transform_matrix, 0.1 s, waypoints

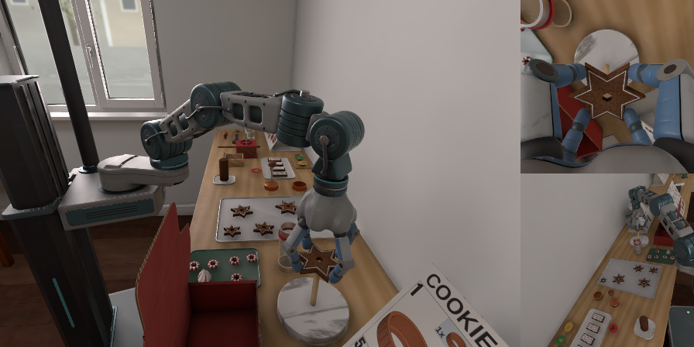R 461 -536 158, 0 0 -100, 1 -100 0, 79, tips 0 -49 158, 49 0 157, 0 49 157, -50 0 158. Base. Camera 190 -887 540, 33 85 -42, 93 -35 2
matrix: 1.000 0.013 0.003 0.461 0.013 -1.000 0.000 -0.536 0.003 0.000 -1.000 0.158; gripper: 0.079; thumb: 0.000 -0.049 0.158; index: 0.049 0.000 0.157; middle: 0.000 0.049 0.157; ring: -0.050 0.000 0.158
base: 0.000 0.000 0.000

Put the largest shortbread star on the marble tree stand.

matrix: 0.999 0.037 0.002 0.460 0.037 -0.999 0.001 -0.534 0.002 -0.001 -1.000 0.142; gripper: 0.065; thumb: 0.000 -0.047 0.157; index: 0.045 0.000 0.156; middle: 0.000 0.044 0.156; ring: -0.047 0.000 0.157
